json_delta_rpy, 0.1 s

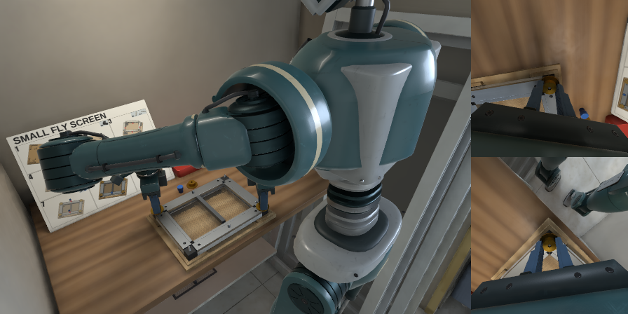R 233 3 877, 0 0 -100, -77 64 0, 24. L 457 231 877, 0 0 -100, 87 -50 0, 25. Base. Camera -208 524 1479, 61 -58 -54, -71 -71 -4

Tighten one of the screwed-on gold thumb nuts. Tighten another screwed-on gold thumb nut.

{"right": {"position": {"x": 0.1, "y": 0.0, "z": 0.0}, "rotation": {"roll": 0.0, "pitch": 0.3, "yaw": -13.2}, "grip": 0.13}, "left": {"position": {"x": 0.7, "y": 0.1, "z": -0.1}, "rotation": {"roll": -0.1, "pitch": 0.4, "yaw": -12.7}, "grip": 0.14}}
